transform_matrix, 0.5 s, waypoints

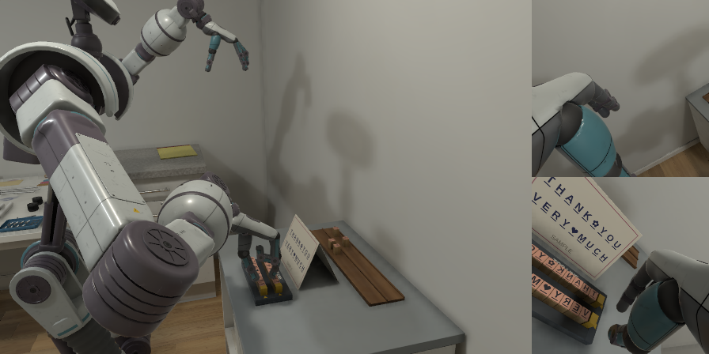R 452 -230 89, 2 -26 -96, 100 -6 4, 10, tips 21 37 153, 23 81 154, 9 56 79. L 481 464 583, 0 0 -100, -100 0 0, 119, tips 21 14 152, 30 -130 154, 6 -130 154. Base. Camera 278 -1092 619, 20 93 -30, 97 -22 -3
right matrix: 0.072 0.997 0.020 0.452 0.963 -0.064 -0.262 -0.230 -0.260 0.038 -0.965 0.089; gripper: 0.010; thumb: 0.021 0.037 0.153; index: 0.023 0.081 0.154; middle: 0.009 0.056 0.079
left matrix: -0.002 -1.000 -0.001 0.481 -1.000 0.002 -0.005 0.464 0.005 0.001 -1.000 0.583; gripper: 0.119; thumb: 0.021 0.014 0.152; index: 0.030 -0.130 0.154; middle: 0.006 -0.130 0.154
base: 0.000 0.000 0.000

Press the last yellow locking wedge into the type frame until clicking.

right matrix: 0.024 0.999 0.027 0.452 0.997 -0.023 -0.067 -0.331 -0.067 0.029 -0.997 0.127; gripper: 0.022; thumb: 0.021 0.027 0.153; index: 0.022 0.089 0.154; middle: 0.009 0.055 0.091
left matrix: -0.002 -1.000 0.000 0.480 -1.000 0.002 -0.003 0.462 0.003 0.000 -1.000 0.584
